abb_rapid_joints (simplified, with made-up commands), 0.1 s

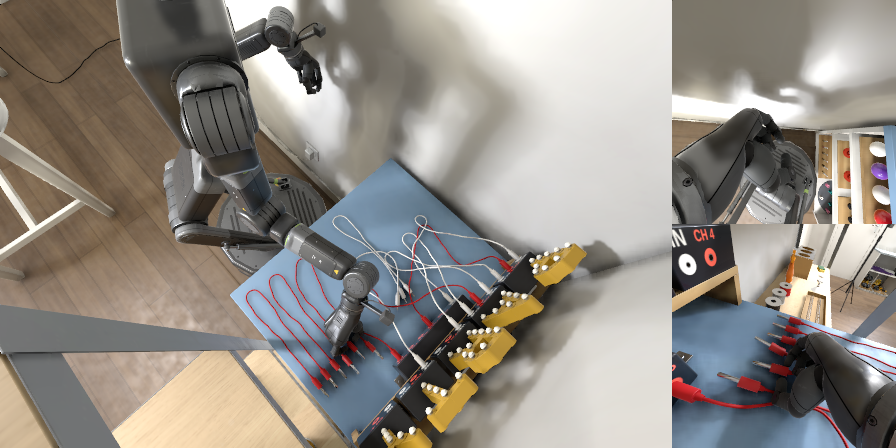R joints -1 1 52 96 -40 -84 113, 144 -616 -3, 17 -39 -91, -91 -41 0, 9, tips 18 30 106, 18 65 108, 7 43 74, -10 40 66, -21 39 60. L joints -16 12 -18 141 5 -100 89, 260 114 110, 3 -64 -77, -54 -66 53, 8, tips 18 -31 106, 18 -63 108, 7 -44 74, -10 -41 66, -21 -39 60. Torso joints 362. Base. Camera 77 -608 940, 13 33 -94, 95 -30 3
T_ROB_R: MoveAbsJ [-1.2,1.4,52.0,95.8,-40.2,-84.0,112.8], v10, fine, tool0;
T_ROB_R: g_MoveTo 9.3;
T_ROB_R: Set_thumb [17.8,29.6,106.4];
T_ROB_R: Set_index [17.7,64.6,107.7];
T_ROB_R: Set_middle [6.6,43.2,74.4];
T_ROB_R: Set_ring [-9.8,40.3,65.9];
T_ROB_R: Set_little [-21.2,39.1,59.7];
T_ROB_L: MoveAbsJ [-15.5,12.0,-18.0,140.6,4.9,-100.2,88.7], v10, fine, tool0;
T_ROB_L: g_MoveTo 7.7;
T_ROB_L: Set_thumb [17.5,-30.7,106.3];
T_ROB_L: Set_index [18.2,-63.0,108.2];
T_ROB_L: Set_middle [6.5,-43.7,73.7];
T_ROB_L: Set_ring [-9.8,-40.6,65.9];
T_ROB_L: Set_little [-21.3,-38.8,59.5];
Set_torso [361.7];
Set_base [0.0,0.0,0.0];

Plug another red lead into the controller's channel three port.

T_ROB_R: MoveAbsJ [-0.9,1.9,52.1,94.9,-40.1,-83.7,112.9], v40, fine, tool0;
T_ROB_R: g_MoveTo 3.1;
T_ROB_R: Set_thumb [16.8,34.6,106.4];
T_ROB_R: Set_index [17.7,59.6,107.7];
T_ROB_R: Set_middle [6.6,43.3,73.7];
T_ROB_R: Set_ring [-9.8,40.2,65.1];
T_ROB_R: Set_little [-21.0,39.1,59.9];
T_ROB_L: g_MoveTo 7.8;
T_ROB_L: Set_thumb [18.0,-30.7,106.1];
T_ROB_L: Set_index [18.2,-63.7,108.2];
T_ROB_L: Set_middle [6.5,-43.0,73.7];
T_ROB_L: Set_ring [-9.9,-40.3,65.2];
T_ROB_L: Set_little [-21.1,-38.8,59.7];
Set_base [-0.1,0.1,0.0];
